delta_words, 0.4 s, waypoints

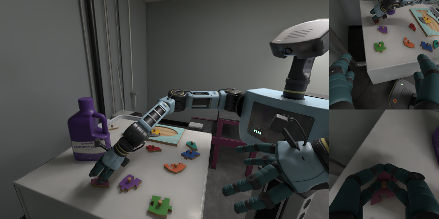R -241 422 463, -67 74 -7, -11 0 99, 0, tips 19 -6 131, 19 7 131, -19 12 132, -19 -13 132. L 167 232 265, -62 64 46, 53 -10 84, 112, tips 19 66 131, 19 -66 131, -19 -66 131, -19 66 131. Base. Camera 464, 1 33 95, 100 -2 0

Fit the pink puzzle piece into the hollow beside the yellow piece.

R right 11 up 50 away 37 cw 3t500502499i500496499m500494498r500506498 L right 0 tipaway 0 B500500500
